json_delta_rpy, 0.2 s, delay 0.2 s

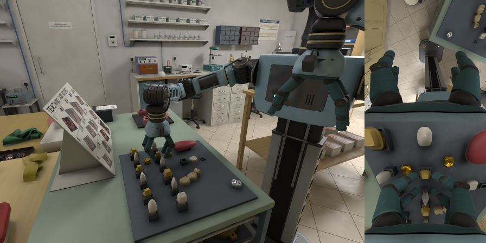R 519 -286 55, -1 0 -100, -93 37 0, 27, tips 18 -22 131, 19 21 131, -19 21 132, -19 -21 131. L 398 106 280, 0 0 -100, 0 -100 0, 112, tips 19 66 131, 19 -66 131, -19 -66 131, -19 66 131. Base. Camera 868 197 418, -64 -67 -37, -72 69 0

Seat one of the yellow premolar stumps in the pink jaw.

{"right": {"position": {"x": 0.1, "y": -0.3, "z": 0.2}, "grip": 0.21, "thumb": {"thumb_x": 0.0, "thumb_y": 2.5, "thumb_z": 0.0}, "index": {"index_x": 0.0, "index_y": -3.1, "index_z": 0.0}, "middle": {"middle_x": 0.0, "middle_y": -3.1, "middle_z": 0.0}, "ring": {"ring_x": 0.0, "ring_y": 2.7, "ring_z": 0.0}}}
